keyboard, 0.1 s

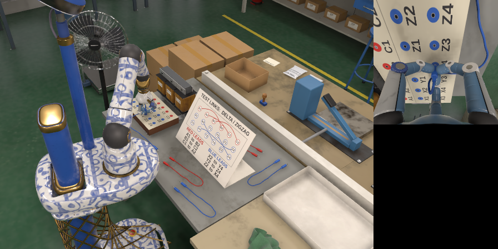R -215 1291 1595, 0 100 1, -100 0 -5, 7, tips 0 -12 132, 8 5 131, -10 7 132. Base. Camera 1359, 1 65 76, 100 -1 0

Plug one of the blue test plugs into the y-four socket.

> f3 x4 middle 0 -1 0
